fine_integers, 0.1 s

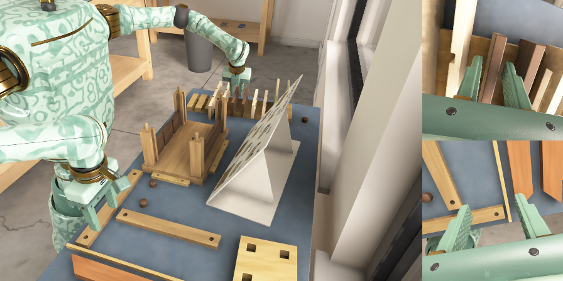R 421 -362 155, 0 -1 -100, -1 -100 1, 56. L 525 439 64, -2 21 -98, 100 9 0, 26. Base. Camera 774 -705 682, -24 76 -60, 95 30 0
42086,-36208,15505,31348,-117,-1,5563,52462,43883,6438,-20142,-21935,-2132,2642,0,0,0

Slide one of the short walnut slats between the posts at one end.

42072,-36200,15510,31347,-115,-2,5563,52512,43883,6483,-20143,-21937,-2134,27,-2,3,0
